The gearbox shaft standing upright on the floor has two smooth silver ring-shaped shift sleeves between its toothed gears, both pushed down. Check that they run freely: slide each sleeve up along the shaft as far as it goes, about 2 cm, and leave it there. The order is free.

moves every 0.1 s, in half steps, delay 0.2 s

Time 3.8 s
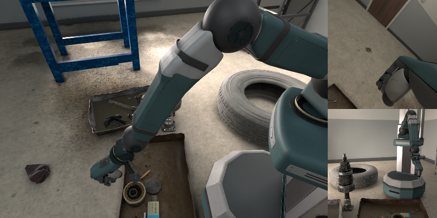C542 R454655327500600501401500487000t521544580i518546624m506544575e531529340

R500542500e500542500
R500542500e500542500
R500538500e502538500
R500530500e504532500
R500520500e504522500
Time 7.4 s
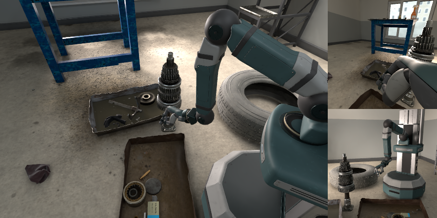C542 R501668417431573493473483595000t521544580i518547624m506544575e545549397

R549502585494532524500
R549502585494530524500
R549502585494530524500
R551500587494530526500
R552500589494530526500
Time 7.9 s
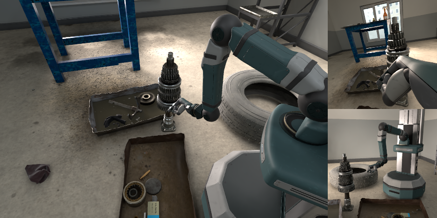C542 R511668436419559508500487599000t521544580i518547624m506544575e552555407

R552500591496528526500
R552502593498528528500
R554502595498528528500
R554502597498526528500
R556500597500524528500
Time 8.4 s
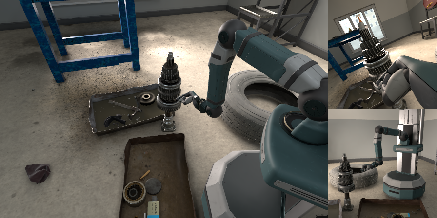C542 R523667459412539527527495596000t521544580i518547624m506544575e562563418

R552500591500522528500
R547502580500520526500
R539502564500514520500
R528500547501510514500
R518500526
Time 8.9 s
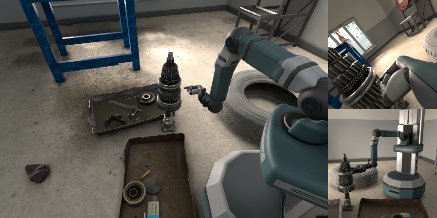C542 R535667483412517544546506589000t521544580i518547624m506544575e572571426

R509500511500502502500
hold
hold
R481494508500498500500
R462488517500494500500
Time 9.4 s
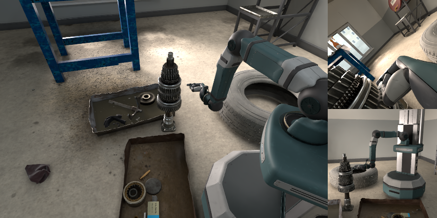C542 R539667490413512549550509586000t521544580i518547624m506544575e575574427

R456490518500494500500
R467496513500496500500
R475500508500496500500
R481500506
R488500505
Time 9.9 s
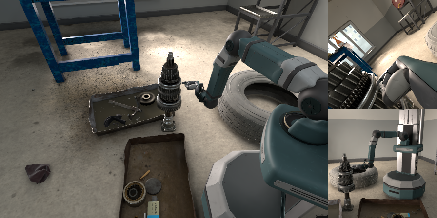C542 R530665493411511545546509588000t521544580i518547624m506544575e572574426

R492498503
R494494503
R494490503i499500500
R494482503
R494474503
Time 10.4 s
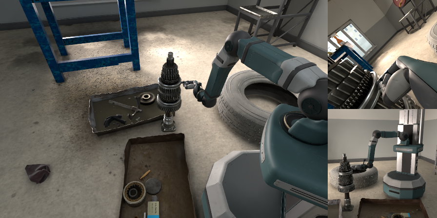C542 R529665494411512544546509589000t521544580i517548624m506544575e571574426

R494464503502500500500
R493456505
R493450509
R493446511
R493460507i501494498
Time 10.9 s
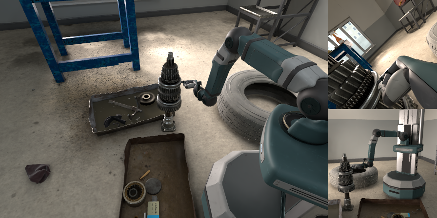C542 R528663493411514544545510589000t521544580i516552626m506544575e571570425

R493466507i501494498
hold
Ri501494498
hold
Ri501493498
hold
R495484508
R499494506i502491497
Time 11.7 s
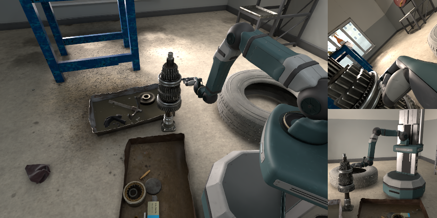C542 R528659493411514544545510588000t521544580i516552626m506544575e571566425

R510500501504502502500i502490497
R523502494
R537510487502504500500i501492497
R542526484500506500500i500497499
R538554483i500501500
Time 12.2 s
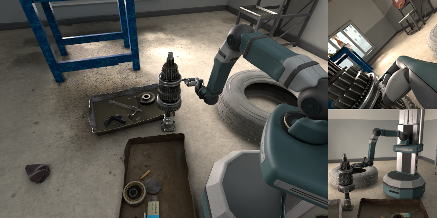C542 R533660492412512546547509588000t521543580i518543623m506544575e573568426

R529580487500504500500i500502501
R521600490
R515606493500502500500
R510608497i499502501
R506602499i499502501
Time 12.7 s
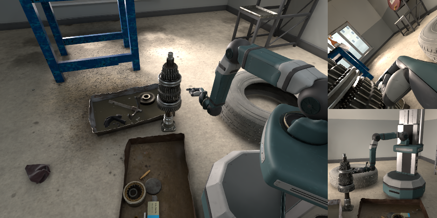C542 R539681489414512549550509586000t521543580i518545624m506544575e575588427

R502582498
R502556500i500502501
R502530500
hold
hold
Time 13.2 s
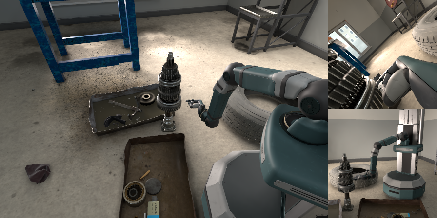C542 R540699489414512549550509586000t521544580i517548624m506544575e577606424

R500498502
R498498502
R483498509500498500500
R467498515500496500500
R462500517500494500500
R469498513
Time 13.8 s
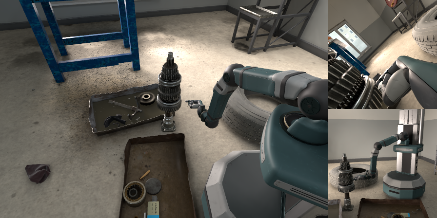C542 R539699490413512549550509586000t521544580i518547624m506544575e577607423

R475500510500496500500
R481500506
R488500505
R492498503
R494494503i499501500
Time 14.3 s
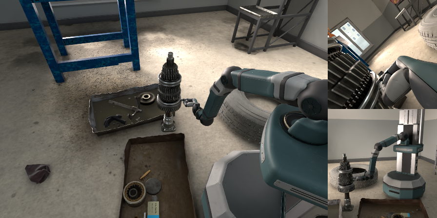C542 R531700493412512545546509588000t521544580i518547624m506544575e574609422

R496488502
R496480502
R496472504502500500500i499502501
R495464506
R495456508i500499500
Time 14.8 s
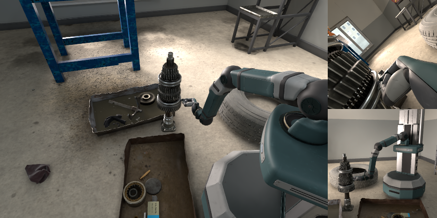C542 R530699493412513545546510588000t521544580i517548625m506544575e574608422

R495450512
R495444514i501493498
R497454510
R495464510i501494498
hold
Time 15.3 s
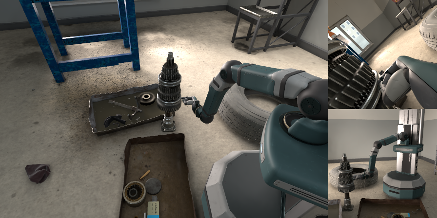C542 R530695492411514544546510588000t521544580i516552626m506544575e573602423

Ri501493498
Ri501494498
Ri501493498
R497474510i502491497
R499484510
R501494508i502490497
R512498501504502502500i502491497
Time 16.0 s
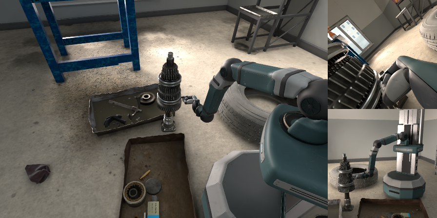C542 R530694492412514545546510588000t521544580i517551626m506544575e573601424

R525498494502504502500i501492497
R544494482502506500500i501493497
R561496471500508500500i500498499
R573492464500510500500i499503501
R576488461500510500500i499506503
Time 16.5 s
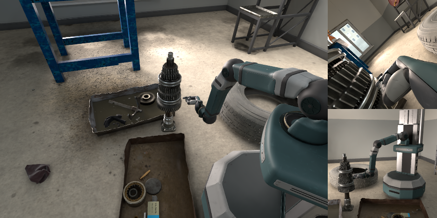C542 R538693490413512548549509586000t521544580i518541622m506544575e576601425

R565488464500510500500
R547492470
R525494484500504500500
hold
hold
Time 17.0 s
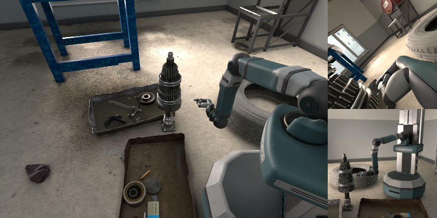C542 R552691482417512554555509583000t521544580i518546624m506544575e580597428

hold
R500500498
hold
R500500500
hold
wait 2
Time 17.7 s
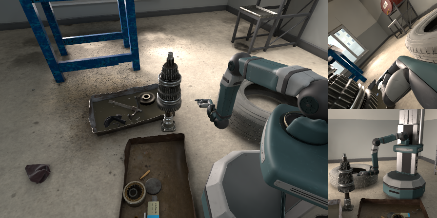C542 R553691482417512554556509583000t521544580i518546624m506544575e581596428

hold
hold
hold
hold
hold
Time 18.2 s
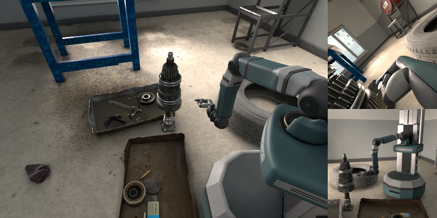C542 R553691482417512554556509583000t521544580i518546624m506544575e581596428

done
